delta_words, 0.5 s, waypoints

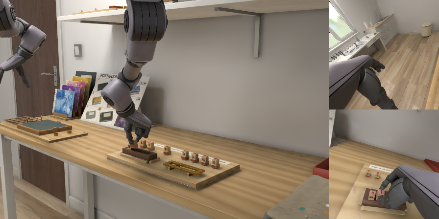R -105 323 1218, -16 95 25, 86 1 51, 4, tips 15 32 125, 21 58 126, 5 44 68, -12 41 60, -27 39 55. L -620 149 1422, -2 99 16, 96 -2 27, 96, tips 15 12 123, 26 -105 124, 5 -106 125, -16 -106 122, -40 -102 103. Camera 406, 0 17 99, 100 0 0

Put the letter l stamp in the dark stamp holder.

R down 8 away 2 close 4t501506499i500494498m500500500r500500500l500500500 L right 0
